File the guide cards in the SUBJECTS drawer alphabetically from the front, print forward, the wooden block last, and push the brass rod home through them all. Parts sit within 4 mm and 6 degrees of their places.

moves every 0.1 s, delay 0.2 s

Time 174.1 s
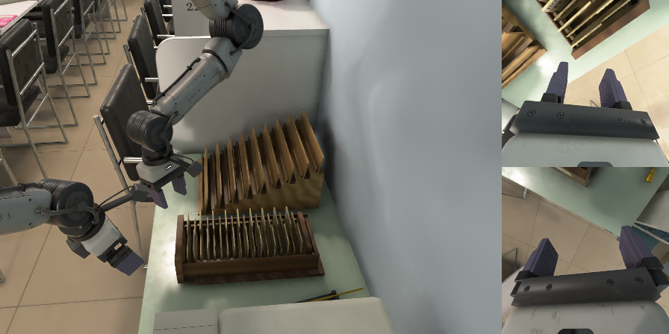C538 R439649375530592526565500424094e388560307 L455658421515598491435503424048e494576483

Le518491474
L500500500e514493477
Le508496487
hold
hold
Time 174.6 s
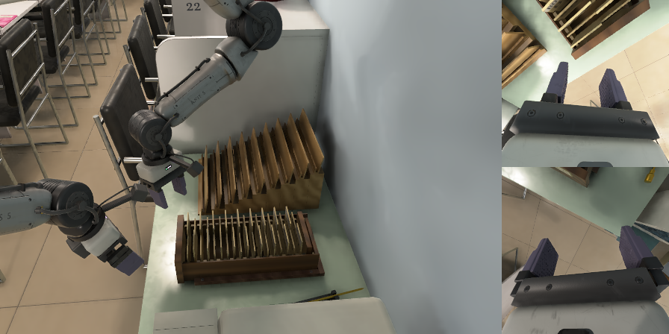C538 R439649375530592526565500424094e388560307 L455658421515598491435503424048e503572470

hold
hold
R499500500 B500500501
R498500499500501500500 L499500499 B500500503
R498500498 L499500498500501500500 B500500504
R497500498500501500500 L499500497500502500500 B501501506
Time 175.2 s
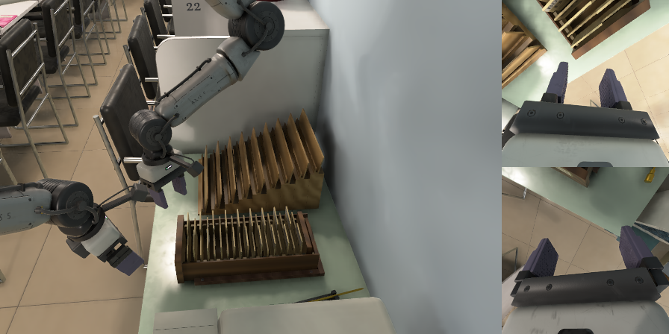C538 R439649375530592526565500424094e389560307 L455658421515599491435503424048e504571469

R496500497500502500500 L499500496500502500500 B501501508
R495500497500502500500 L498500495500502500500 B501502510
R493500496500502500500 L497500494500502500500 B501502511
R493500495500503500500 L498500494500503500500 B502502513
R493500494500503500500 L498500493500503500500 B502502515
